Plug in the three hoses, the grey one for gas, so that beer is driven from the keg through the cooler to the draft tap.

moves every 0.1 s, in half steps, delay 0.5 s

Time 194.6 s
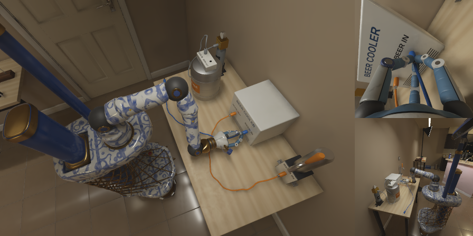C560 R556714338594514530486599495005t500491645i507506646m491510647e483636358

R537500515500500497500
hold
R536500514
R524502509
R511502504
R500502500
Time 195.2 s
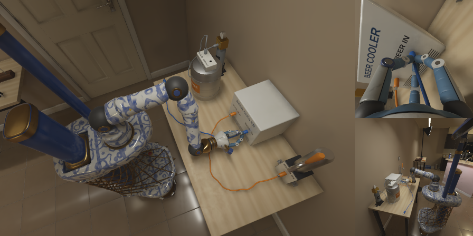C560 R556714338594514530486599495005t500492645i507507646m491511647e483635358

R492500497
R493500495t500505498
Rt500506497i492495495m509491494
Rt500507496i491494494m511491493
Rt500508496i490494494m512490493
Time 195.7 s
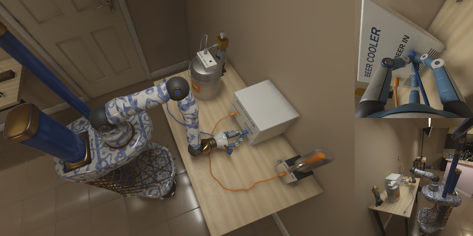C560 R555715337594514531487599495005t500490646i507505647m491509648e483636358

R496498498m512490492
R499500499t500502498i496497496m506494495
R497498500t500492500i507504499m495500498
R481488493t500485500i515508500m487505499
R464474486504502502500t500484501i516509501m486506500
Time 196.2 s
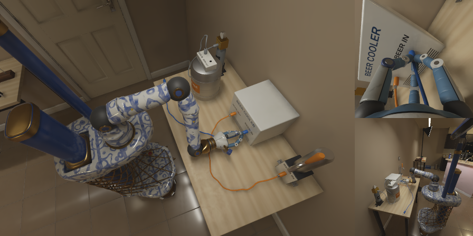C560 R555715337594513531487599495004t500490646i507505646m491508648e483636358

R467462489524510509500t500490500m488505500
R476456494546520516500t500496500i505503501m495502500
R481460503563526519500e478420472
R481470514571528523500
R480482523576526526500
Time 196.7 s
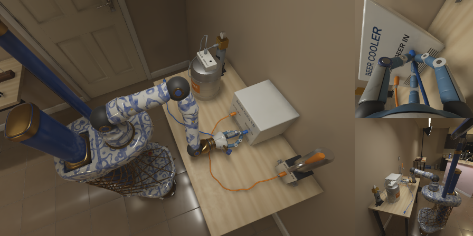C560 R551712336594514530487599497027t500477646i518510646m482511647e482633358

R478492533576524526500
R478498535575524527500
R477502534575524527500
R476506537574524526500
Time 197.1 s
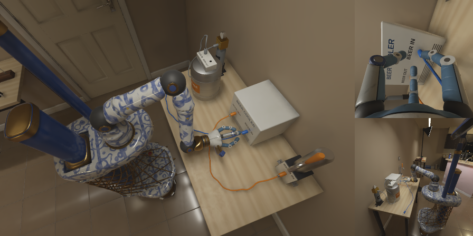C560 R546704336597517519477588541037t500473646i523513647m476513647e478618353

R476506537575526527500e479466468
R476506537575526527500e480470465
R476508537575528527500e481474469
R476510540573528529500
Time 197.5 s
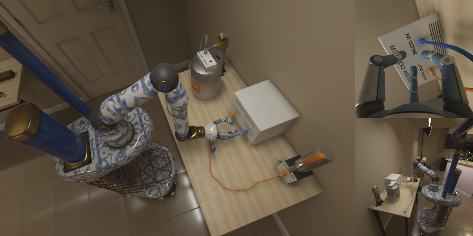C560 R542704342596526513475553581037t500473646i523513647m476513647e473607348

R473510542571530528500
R472508541571532528500
R469510543572532530500
R466510543570534531500e489488467
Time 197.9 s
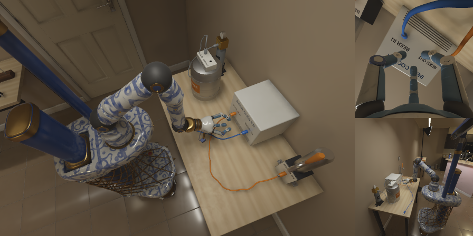C560 R536706350592538511489497599037t500473646i523513647m476513647e469601342

R465510545569536533500e491492465
R464510547567536534500
R460512549564536537500
R457512551564538539500
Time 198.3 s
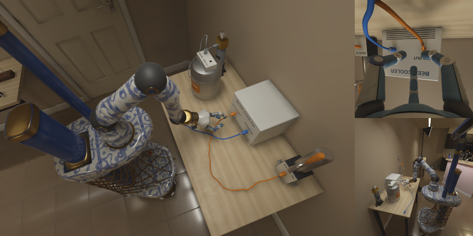C560 R530709359585550513518447583037t500473646i523513647m476513647e466597337

R454512554563540541500
R450512558560540543500e502510466
R445512559557540546500e505516463
R442512562554540549500e511520467
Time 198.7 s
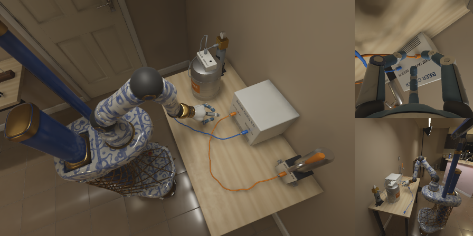C560 R522711369576562519552424539037t500473646i523513647m476513647e464596331

R438512566553540551500
R433512570550540554500
R429510574546540558500
R421508580543538561500
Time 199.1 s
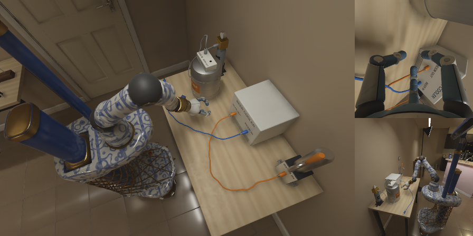C560 R511714381562573528578439486037t500473646i523513647m476513647e464597325

R417504587540534563500
R412498591537530563500e534558494
R412494591533524562500e536564498
R411488589528518558500e533558513
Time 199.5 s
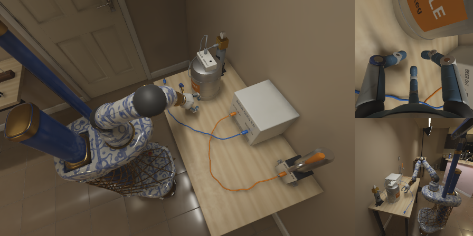C560 R496717396543581541582485445037t500473646i523513647m476513647e468603320

R412484591523514557500e532556525
R417494587523516560500e537578524
R429508576520516559500e539606517
R451526556514512541500e532610512
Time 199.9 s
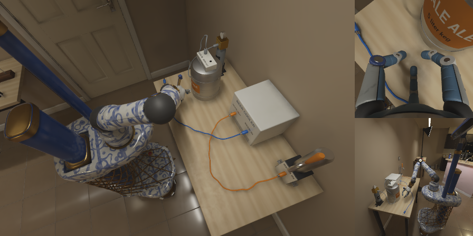C560 R475717418514580558557542429037t500473646i523513647m476513647e475615319

R472538535509506519500e521592511
R488528516e509554508
R496510504e503518503
Re500504500
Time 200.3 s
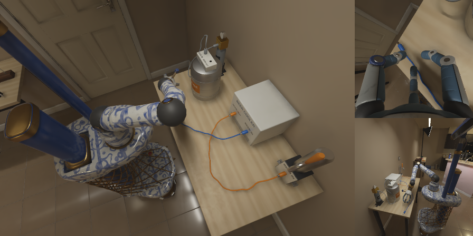C560 R459715435492572569527568432037t500473646i523513647m476513647e483631324

hold
R499502501
R496510511499498501500
R494520524
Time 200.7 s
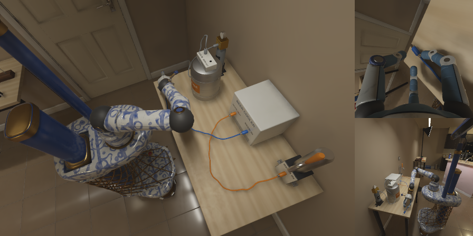C560 R453720442485567573514574435037t500473646i523513647m476513647e485643326

R494530535e508544530
R491536538
R491534529500498500500
R493528517
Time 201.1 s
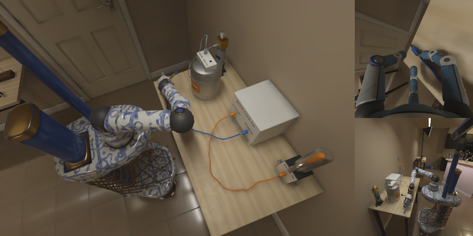C560 R452721442484567573514574435037t500473646i523513647m476513647e486643328

R498514507
R500504500
hold
hold
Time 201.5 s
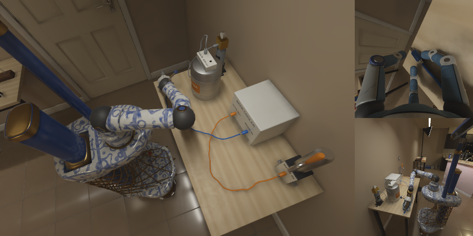C560 R451728450483567572515574434037t500473646i523513647m476513647e487652335

R500502500t500502500i497499500m503500500
R499506501t500505500i495498500m504499500
R499508501m504499500
R500510500t500505500i495499500m504499500
R501510501t500504500i495499500m504500501
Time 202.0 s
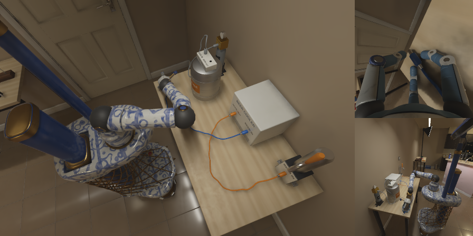C560 R450730450483567572515574435036t500473646i522512647m477512646e487654336

R501510501t500504500m504501501
R500510503t500504500i496501501m504502501
Rt500504500i496501501m505502501
R500506503t500501500i499504501m501504501
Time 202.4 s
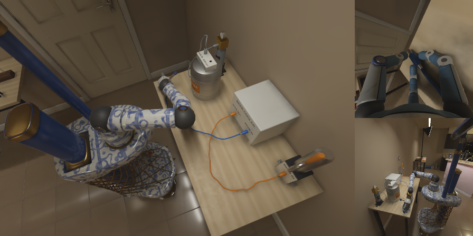C560 R450731450483567572515574435024t500479646i517507646m481508646e487655336

R500504503t500503498i495502498m505502498
R500494503t500506497i491499496m509500497
R500478503t500508496i489498495m511498495
R499456501i489496494
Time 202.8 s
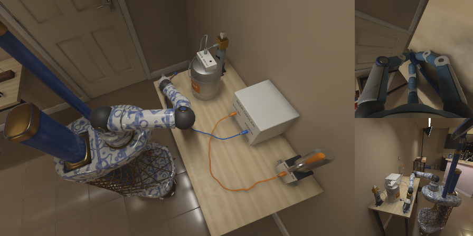C560 R450732450483567572515574435017t500482647i515504646m484504646e487656336

R500444500504498499500t500503499i488496494m511496495
R504444499515486492500
R509448498524474484500
R514456498520462477500
R517462501509456471500
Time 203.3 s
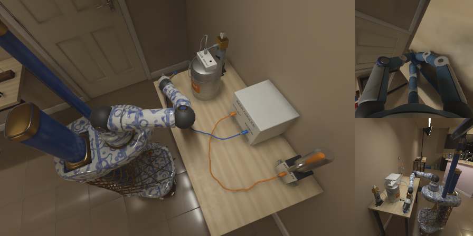C560 R450729451483567572515574434014t500487645i514505646m485506646e487651336

R517464504499454466500
R515464502492456464500
R517462504487456464500t500502499
R517462504484458464500m512497495
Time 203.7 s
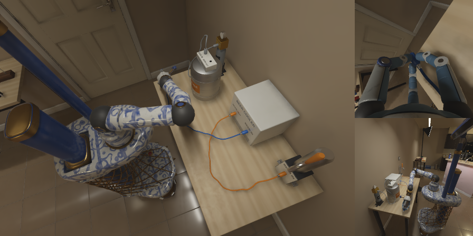C560 R451717450478560577529579446013t500487645i514505646m485505645e485637335

R520460504480460462500
R521458503477462462500m512498495
R522454504474464462500
R524452503471466461500i488496494
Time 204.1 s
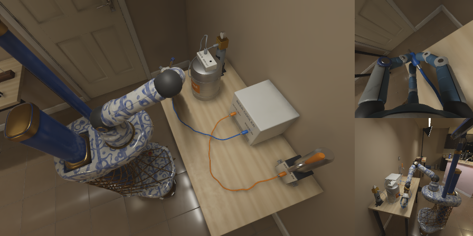C560 R455710450470568567563567461013t500487645i514505646m485505645e469604355

R528446502467470460500
R533440501467476457500
R534430496467482454500
R539422490466486453500i487497494
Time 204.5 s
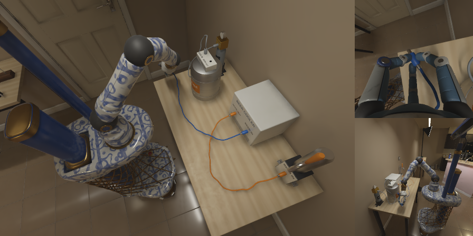C560 R460701450474584548588541476013t500486645i514505646m485505645e449589370

R541412480466492453500
R543404470468498451500t500501500
R540398454470504451500
R536396441472508453500m512498495
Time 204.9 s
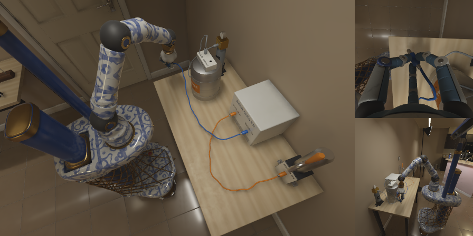C560 R467688449494597524599509490013t500486645i514505646m485505645e433583376

R534402430476512457500
R534408424480516462500
R553420427486524469500
R576436435493528477500
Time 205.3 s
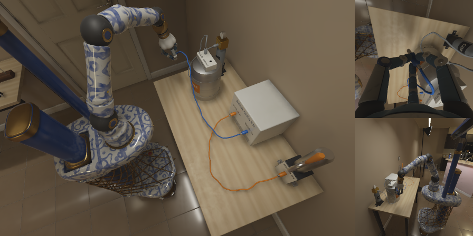C560 R478665442531595499595469497013t500486645i514505646m485505645e420579375

R604468461498532486500m513499494
R623498485502532490500
R623524503503530495500i487496493
R611538508506526498500i487497494m512499495
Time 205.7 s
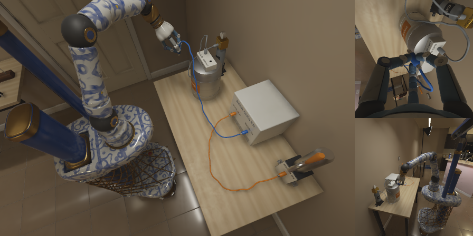C560 R485646428552584484584446494013t500486645i514505646m485505646e414574368

R579546508504516499500
R548546506
R520528504501502499500
R504510502
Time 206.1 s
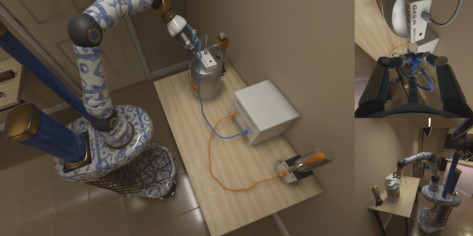C560 R511641421554579469574439473013t500486645i514505646m485506645e424581378

hold
Ri487497493
hold
Rm513499494
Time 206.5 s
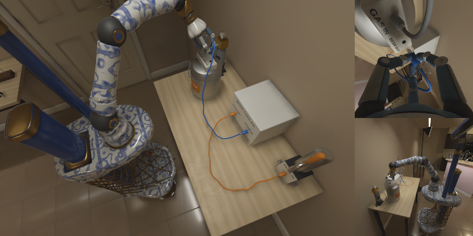C560 R522649422551579467572439467013t500486645i514506646m485505645e433589385

Ri487497494
hold
hold
hold
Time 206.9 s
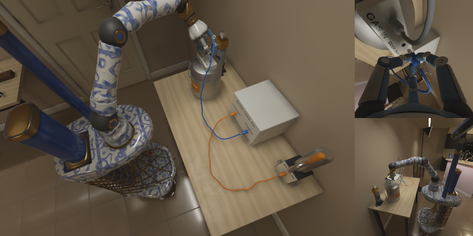C560 R522649422551579467572439466013t500486645i513505645m485505645e433589385

hold
R499506499496500501500
R500512497493500501500
R500516497493500501500
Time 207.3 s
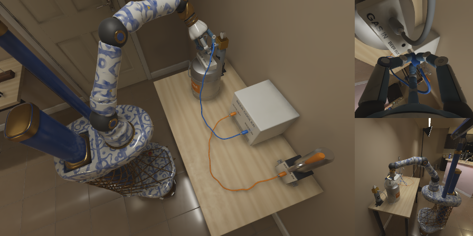C560 R522649422551579467572439466013t500486645i514506645m485506645e433589385

R499514499493500501500
R499512499
R500512500496500501500i486497493m513500494
R501512499
R500512500
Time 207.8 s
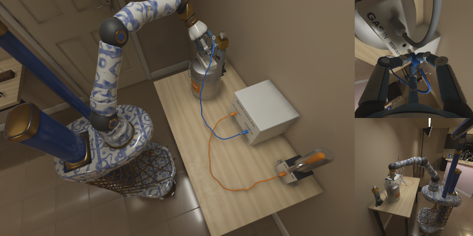C560 R523651421551578465572438468013t500486645i514506645m485506645e433590387

R499510499
R499508499
R500508500
R500508500
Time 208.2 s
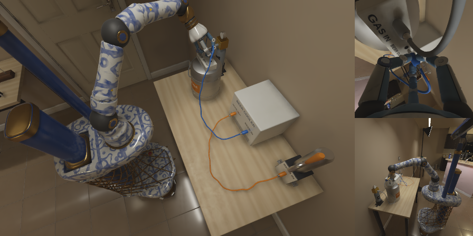C560 R522654421550577462573438470013t500487645i514506645m485506645e434592388

hold
hold
R501502499i487496493
Rt500501499i484494491m517497492
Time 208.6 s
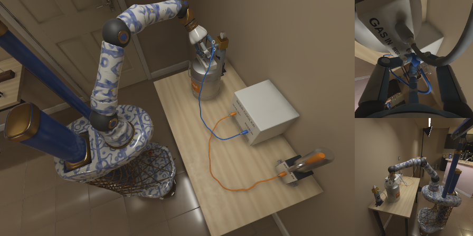C560 R522656421551577462573438470013t500487645i513506645m485506645e434592388

Rt500506497i478491486m523493488
Rm523493487
R500506500i477491485
R500510500
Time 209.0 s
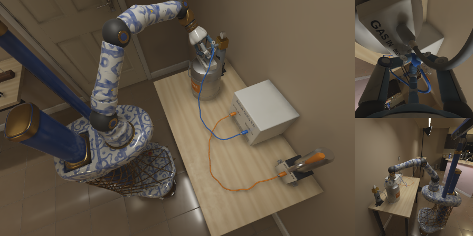C560 R522657421551577462572438470013t500487645i513506645m485507645e434592389

R500512497i478492486m522494488
R500514497i478492487
R501516499
R501512499
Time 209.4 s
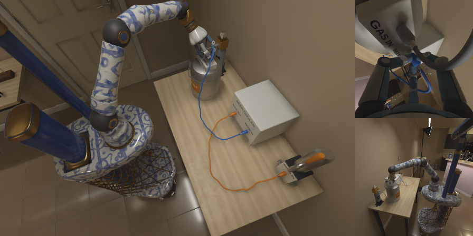C560 R522657421551577462572438470012t500488644i513506645m485506645e434592389

R501512499
hold
R501510499t500503499
Rm523494488
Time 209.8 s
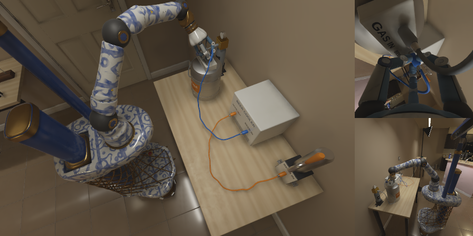C560 R522659421551577462572438470012t500488644i513506645m485506645e434592389

R501510499501500501500i484493490m517494491
R501506499504500507500t500501500i494497498m506499498
R503500497510498515500t500499500i501500500m499500500
R507492496518496524500i501500500m499501500
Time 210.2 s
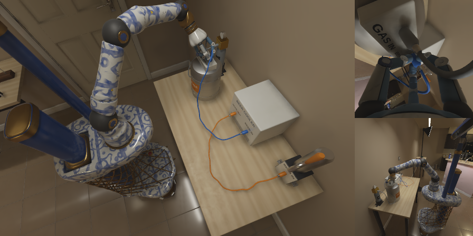C560 R522659421551577462572437470012t500489644i512507645m485506645e434592389

R509486492524496530500t500498500i501501500m499501500
R510478491528494534500t500498500i501501500
R512474492529494536500
R512474492529494536500
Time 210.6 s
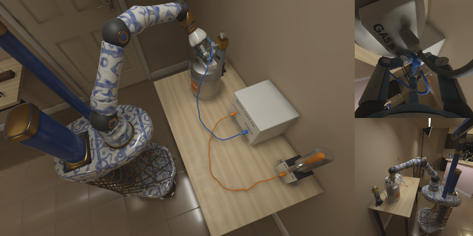C560 R522659421549579464574440469013t500489644i513508645m484507645e435592387

R510480494526494533500m501500500
R506488495516496521500
Rt500497500i501501500m501501500
R499500501t500495502i502501501m500502501
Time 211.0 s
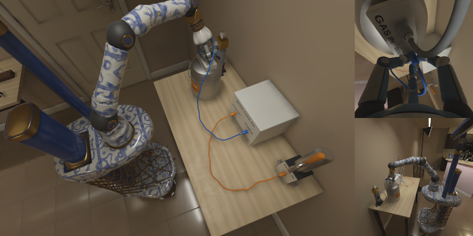C560 R523656420530593480586464463017t500486644i515508645m482507645e443591379

R500500500501500501500t500495502i503502501m499502501
Rt500496502m499502501
hold
hold
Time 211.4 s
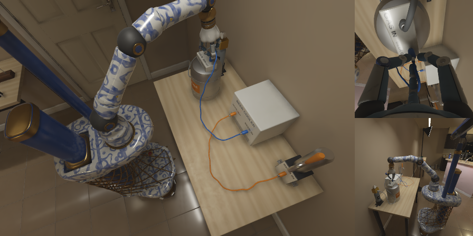C560 R524653420513599495592486463017t500486644i515508645m483507645e450593376

Rt500502500i498499500m502500500
Rt500505500i496498500m504498500
hold
Rt500505500i496498500m504498500
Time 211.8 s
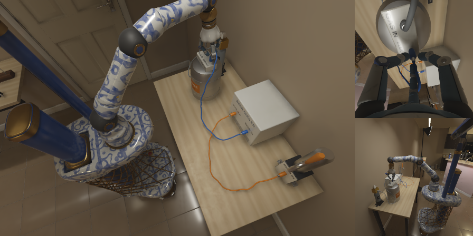C560 R524653420512599495592487463024t500480646i518510646m482509646e450593376

Rt500505500i496498500m504498500
Ri496498500m504498500
Rt500505500i496498500m504498500
Rt500505500i496498500m504498500
Rt500499500i496497500m501500500
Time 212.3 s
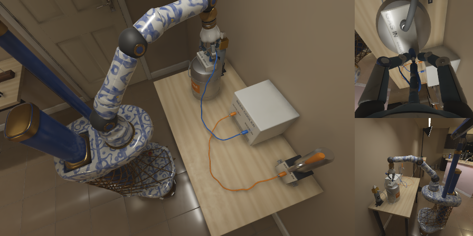C560 R524653420512599495592487463014t500485646i514508646m486508646e450593376

Ri496497500
Rt500504498i498498498m504497498
R500500500t500509497i493496495m509494495
Rt500509497
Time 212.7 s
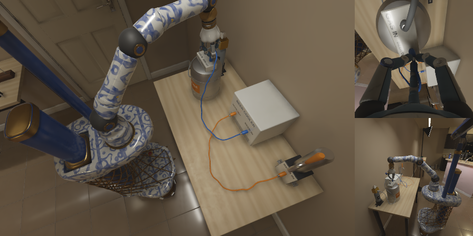C560 R524653420512599495592487463007t500489647i510506646m489507647e450593376

Rt500509496i492495495m510494494
Ri491495495m511493494
hold
hold
R501504501
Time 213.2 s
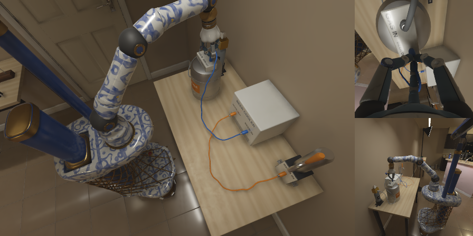C560 R524653420512599495592487463004t500491647i508505646m490506647e450593376

R500512503
R500520503
R499530501t500509495i489493493m512492492
R500538500t500510495i488492493m514491492
R500544500t500510495i488491492m514490491
R503548500
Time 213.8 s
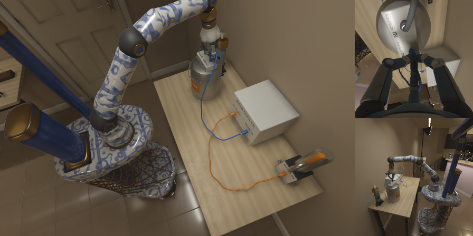C560 R524653420512599495592487463004t500491646i508505646m490507647e450593376

R503546497i487491492
R506548498m514489492
R506544498
R509530498
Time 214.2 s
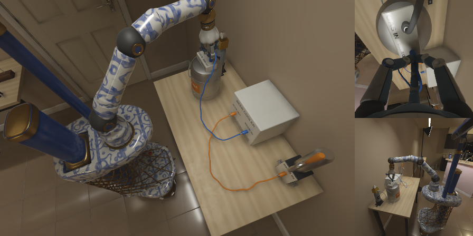C560 R523656420513599496592486463004t500493645i508507646m491508646e449593376

R509514498
R510500499t500507497i488491493m512489493
R509490498
R507490499t500510495i487492492m514490491
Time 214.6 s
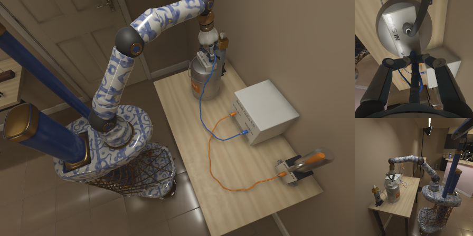C560 R523656420514599496592486463004t500494644i509508646m491509646e449592376

hold
hold
R501496499i488493492m514492491
R500496500t500503497i495498496m507496495
